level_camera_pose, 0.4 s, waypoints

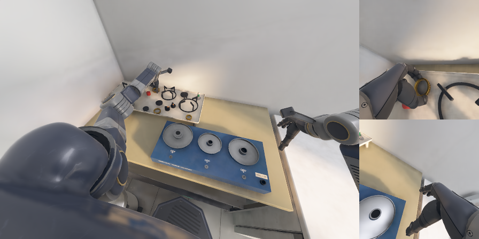R 401 402 253, 0 100 0, 47 0 88, 96, tips 15 -12 123, 21 106 124, 4 106 125, -13 107 122, -28 104 102. L -175 531 734, -1 100 2, 41 2 -91, 47, tips 15 -16 124, 24 -77 125, 6 -77 125, -10 -40 63, -21 -39 57. Base. Head 28 50. Camera 611, 0 77 64, 100 0 0
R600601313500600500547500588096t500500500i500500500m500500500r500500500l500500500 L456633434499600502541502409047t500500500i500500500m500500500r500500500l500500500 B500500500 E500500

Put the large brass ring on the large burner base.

R600600313 L459617426499600502532503405032t501481497i499510498m500510498r500500495l500499496 E499500
